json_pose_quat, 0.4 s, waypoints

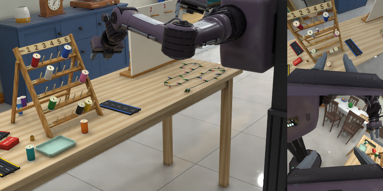R 347 -31 415, -36 76 -55, 73 59 34, 110. L 504 359 327, 71 -30 -64, -49 -86 -15, 48. Camera -642 1515 782, 59 -72 -36, -78 -62 -4
{"right": {"position": [0.347, -0.031, 0.415], "rotation": [0.341, -0.308, -0.824, -0.333], "gripper": 0.110}, "left": {"position": [0.504, 0.359, 0.327], "rotation": [0.043, 0.867, -0.261, 0.422], "gripper": 0.048}}

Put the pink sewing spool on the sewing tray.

{"right": {"position": [0.346, -0.031, 0.415], "rotation": [0.341, -0.307, -0.824, -0.333]}, "left": {"position": [0.628, 0.296, 0.251], "rotation": [0.017, 0.825, -0.343, 0.448]}}
